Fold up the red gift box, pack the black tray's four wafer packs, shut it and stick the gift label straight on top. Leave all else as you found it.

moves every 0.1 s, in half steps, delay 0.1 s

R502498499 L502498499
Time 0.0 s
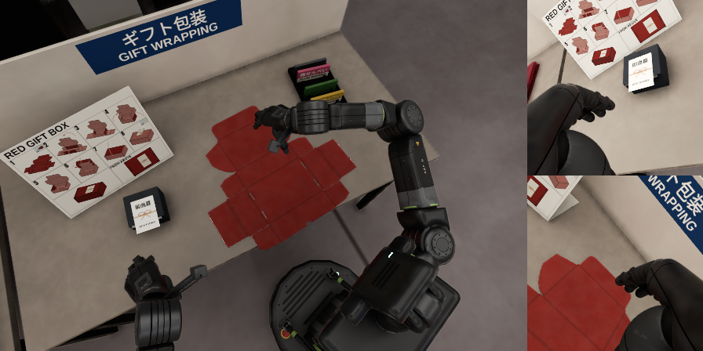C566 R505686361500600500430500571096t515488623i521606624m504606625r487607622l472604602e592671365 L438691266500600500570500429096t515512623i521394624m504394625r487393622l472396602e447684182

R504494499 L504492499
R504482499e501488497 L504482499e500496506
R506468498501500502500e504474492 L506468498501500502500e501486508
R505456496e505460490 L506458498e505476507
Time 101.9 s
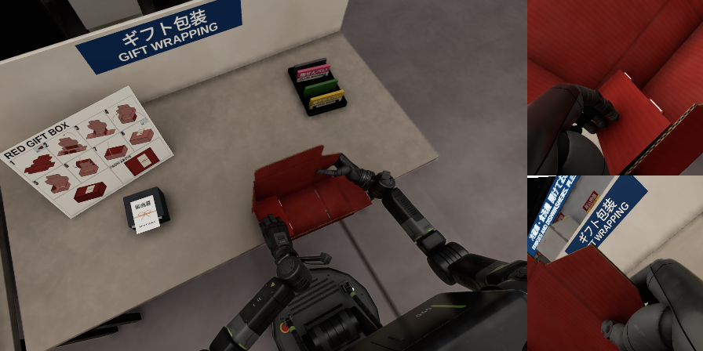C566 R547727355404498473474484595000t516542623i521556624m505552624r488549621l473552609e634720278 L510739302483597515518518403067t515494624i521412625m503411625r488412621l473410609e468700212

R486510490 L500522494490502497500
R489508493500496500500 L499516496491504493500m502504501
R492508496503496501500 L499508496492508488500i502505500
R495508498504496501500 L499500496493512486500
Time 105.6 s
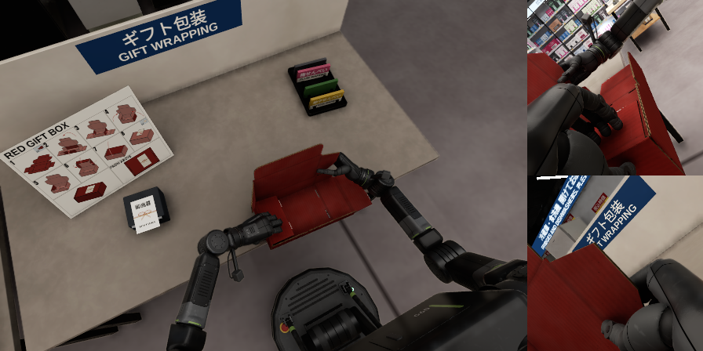C566 R547727355404497471472479594000t516542623i521556624m505551624r488548619l473552609e633720279 L506740303534593516416537460038t515478624i521425626m504425624r488429621l473427609e456685216

L507520495491504512500
L505522496492502507500i500500499
R501500502500500500500 L498500501502500499500i500500499m501499503r500499500
L498500501i501500500m501498504
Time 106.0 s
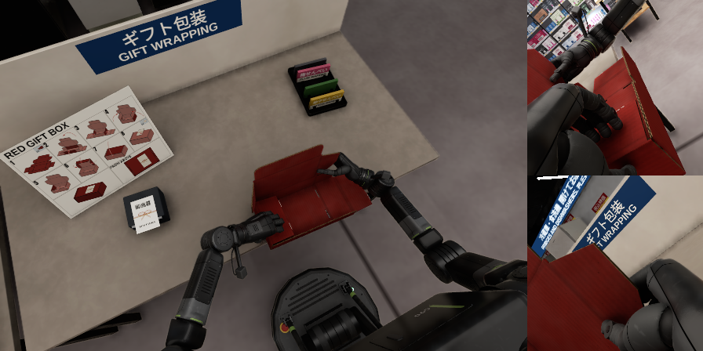C566 R547727355404497471472479594000t516542623i521556624m505551624r488548619l473552609e633720279 L506740304527595513413530460040t515481624i521425625m504426623r488425621l473423609e456683218

Li500500501
R500500500
Lm499498501
L504506499496500501500
R500502500 L504510499495500504500
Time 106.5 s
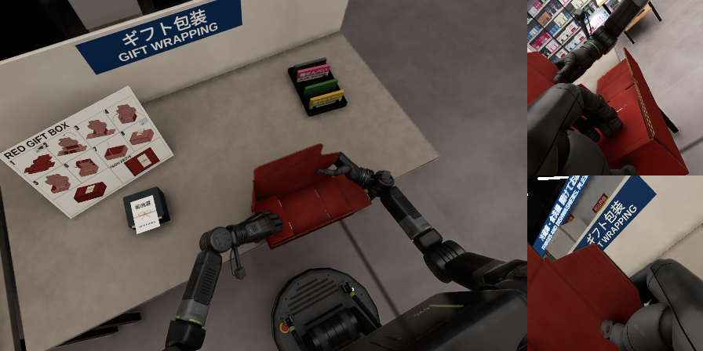C566 R547727355404497471472479594000t516542623i521556624m505551624r488548619l473552609e632720279 L506739304529595515414532461041t515481624i521425626m505426626r488425621l473423609e456683217

L503514497494500506500
R500502500499500498500 L503518497494500508500
R500504500 L505522496493500509500
R500504500497500499500 L504526494491500510500m499499501
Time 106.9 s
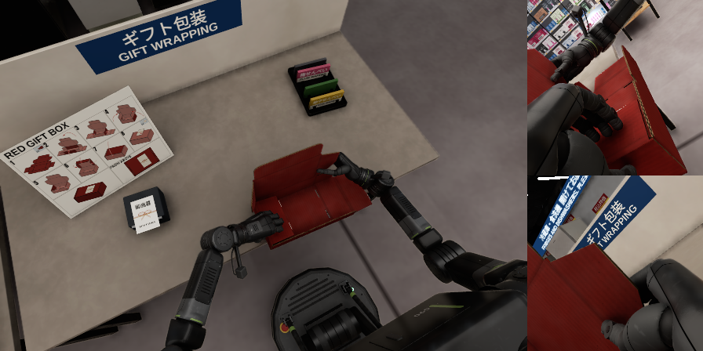C566 R547727355404497471472479594000t516542623i521556624m505551624r488548619l473552609e632720279 L506739304526596514413529460041t515481624i521425626m504425625r488425621l473423609e455683218

R501500502500500500500 L500500500501500497500
hold
L501500502501500497500m500499502
L502502499m500500501
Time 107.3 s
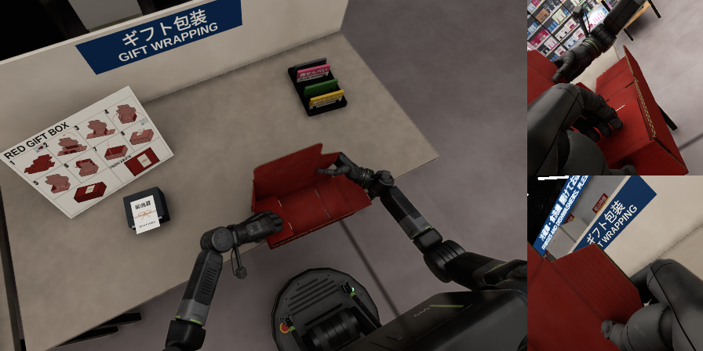C566 R547727355404497471472478594000t516542623i521556624m505551624r488548619l473552609e632720279 L506739304527595514414531460041t515481624i521425626m503424626r488425621l473423609e455683217

hold
Lm500501500
Rt497525488i499491497m501483489r501496498l500499500 L501502497499500496500
R501500497t497525487i499490496 L502504493501498491500
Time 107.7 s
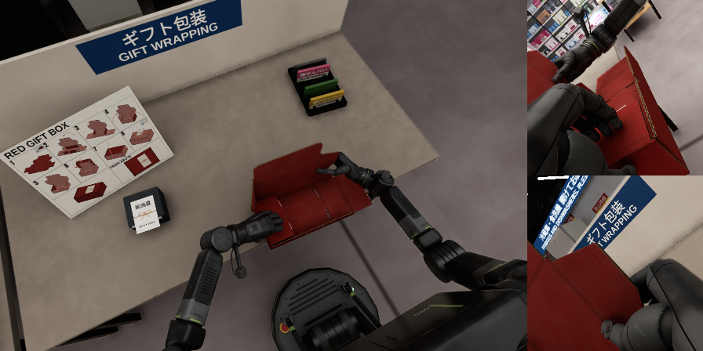C566 R547727355404497471472478594000t516542623i521556624m505551624r488547619l473552609e632720279 L506739304528595515414531460041t515481624i521425626m504424626r488425621l473423609e456683217

Rt497516493i500494498m501489494r500498499 L501506491502498489500m501501500
Rt500503499i500499500m501498499r500499500l500501500 L501508491502496489500
Rt500499500i500501500m500501500r500501500l500502500 L501508491502496489500m501502499
Rt499499500i500502500m498501500r500502500l500503500
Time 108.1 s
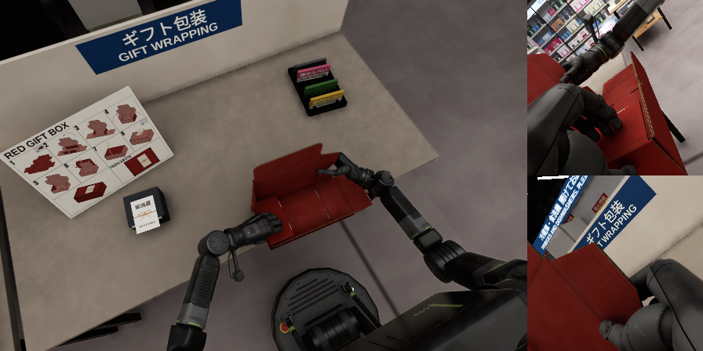C566 R547727355404497471472478594000t517540624i521557625m506552624r488547619l473552609e633720279 L506740303536592518418540459041t515481624i521425626m504424626r488425621l473423609e457685215

R500498500t499499500i500502500m499502500r500503500l500503500
Rt499498500i500503500m499502500r500503500l500503500
R505498502t498491500i500508500m499509500r499512501l499509500 Lm500503500
R515496507t498489500m499510500r499512502l500507500
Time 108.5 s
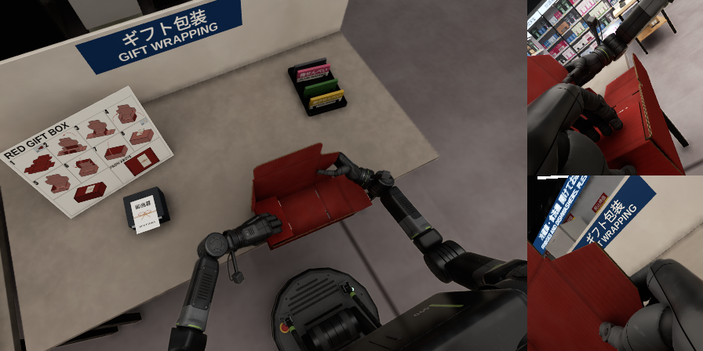C566 R547727355404498471472479594004t516538624i521560625m505555624r488551619l473556609e633720279 L506740303537591519419542459042t515481624i521425626m504424625r488425621l473423609e457686214

R533494516t499495501i500503501m500506501l500507500 Lm500504499
R555494523t500494501i500505501m500507501r500509501l500509500
R570492528t500494500i500505500m500507500r500508501l500509500
R573492531i500503500m500506500
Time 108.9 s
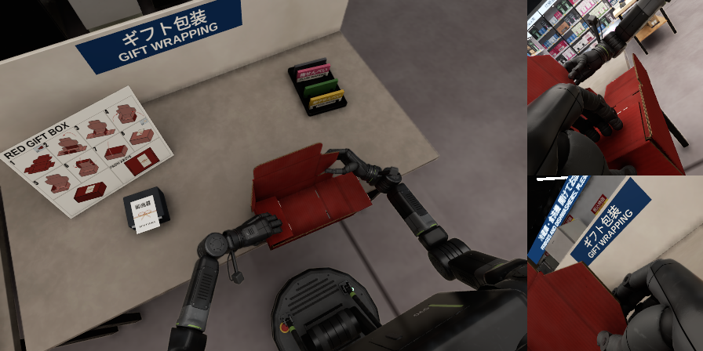C566 R557726360404498471472479594026t515527625i521569625m504567625r487567621l473569609e638719281 L506740303537591519419542459042t515482624i521425626m504424625r488425621l473423609e457686214

R566492530r500503500l499503500 Lm500504500
R550494522
R530496513
R515498505
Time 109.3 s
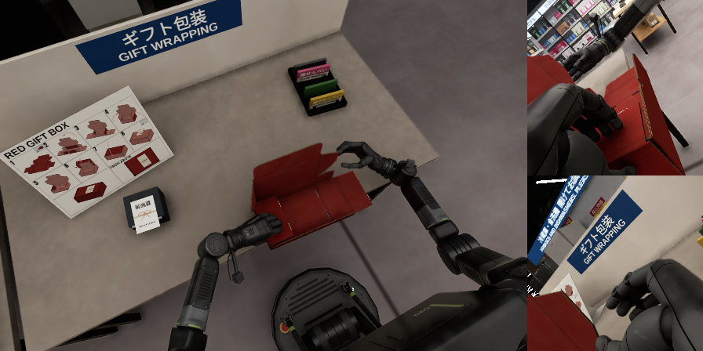C566 R567725364404498471472479594030t515524624i521570625m504570625r487570622l472572609e641717284 L506740303537591519419542459042t515482624i521425626m504425625r488425621l473423609e457686214

hold
Lt500499501
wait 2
Lt500498500m500504500
R497498499
hold
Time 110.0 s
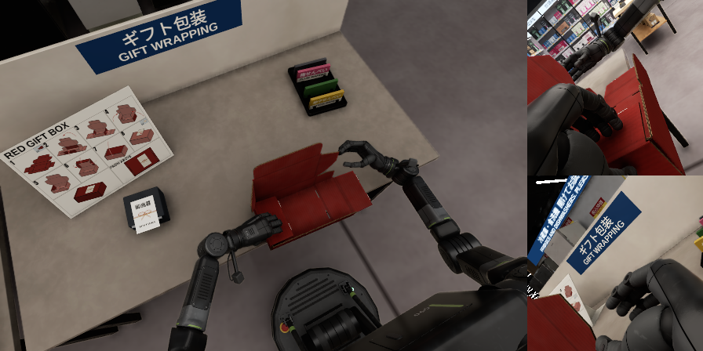C566 R568725365404498471472479594030t515524624i521570625m504570625r487570622l472572609e642717285 L506740303537591519419542459042t515482625i521425626m504425626r488425621l473423609e457686214

Lm500505499
Lt500498499
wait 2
Rt509504501i500509501m500503501
Rt535521495i502527499m499516505r500510502l499503500 Lm500505499
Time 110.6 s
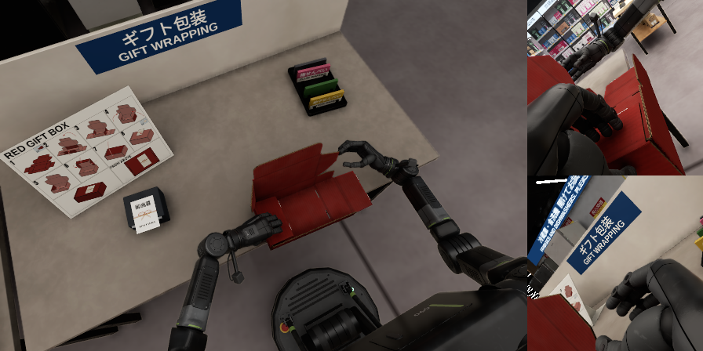C566 R568725365404498471472479594030t515524624i521570625m504570625r487570622l472572609e642717285 L506740303537591519419542459041t515482624i521425626m504425626r488425621l473423609e457686214

Rt549540480i504551488m499546501r498529501l496513499
Rt540555464i505558475m500565487r496556489l492530492
Rt506559456i504542476m501556478r496554482l490542481
Rt489541469i502520484m501531481r497541476l493533480 Lt501498500
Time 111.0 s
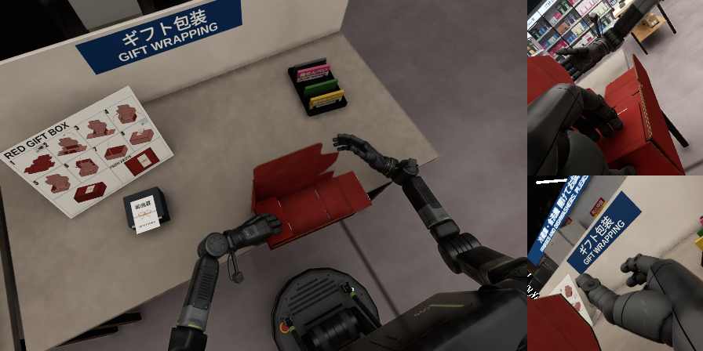C566 R568725365404498471472479594042t571573598i526631609m504629622r484616618l466595605e642717285 L506740303537591519419542459041t515482624i521425626m504425625r488425621l473423609e457686214

Rt488520483i501507492m500512489r499519484l497517486
Rt493506495i500500499m500508492l499507493
Rt496502500i500503496m500506494r500503497l499503496
R504502494504498499500r500501499 Lm500505499
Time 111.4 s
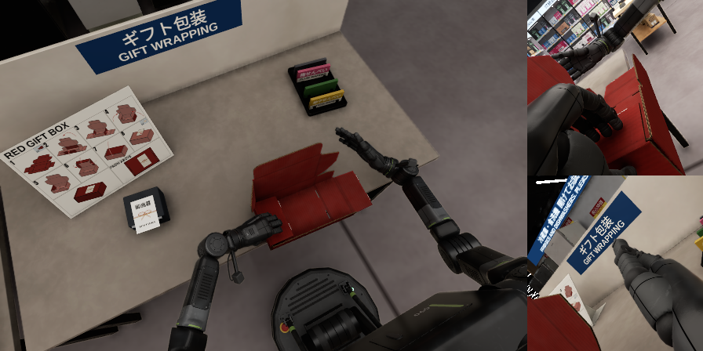C566 R568725365404498471472479594027t557603574i526639602m504652604r482644598l461622586e642717285 L506740303537591519419542459042t515482624i521425626m504425625r488425621l473423609e457686214

R509508490511494496500l499501498
R517516483524490491500l499502498 Lm500505499
R525522476533484486500t501500500 Lt501497499m501505498
R532528470543480483500l500502497
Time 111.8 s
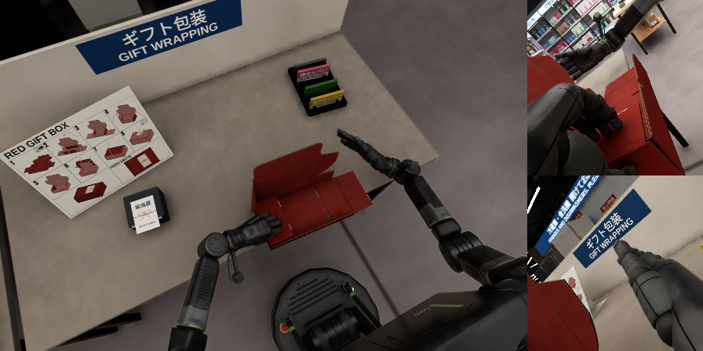C566 R572729361407508465464467587028t556604575i526640601m504654602r482645598l460623586e644716286 L506740303537591519419542459041t515482624i521425626m504425625r488425621l473423609e457686214

R537530466548478481500t499500500e526484518
R537532461553476481500l501500500e529484515 Lt500497500m500505499
R536532459551476482500l500499501
R532530465550476480500t501500500l500499501
